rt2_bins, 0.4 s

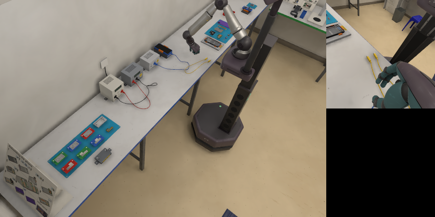R 456 21 130, 29 -22 -93, -91 -37 -19, 26, tips 15 26 124, 23 67 125, 6 67 125, -10 40 66, -21 39 60. Base. Camera -261 1720 1612, 30 -53 -79, -82 -57 8

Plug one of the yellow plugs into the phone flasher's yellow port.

0 91 91 111 125 148 73 186 128 128 128 128 128 128 128 128 128 128 128 128 128 128 128 128 128 128
